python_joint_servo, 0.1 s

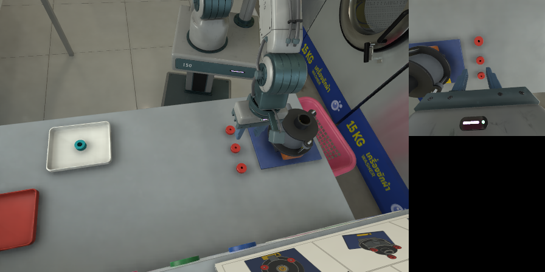R joints -18 22 -6 100 3 58 -4, 540 118 928, 1 0 -100, 27 -96 0, 42. Torso joints 415. Camera 844 -38 1463, -46 7 -88, -6 99 11
arm.servo_j([-0.321, 0.381, -0.102, 1.748, 0.048, 1.008, -0.074])
arm.gripper.move(0.042)
torso.move(0.415)

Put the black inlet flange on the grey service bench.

arm.servo_j([-0.379, 0.338, -0.089, 1.681, 0.035, 1.120, 0.011])
arm.gripper.move(0.048)
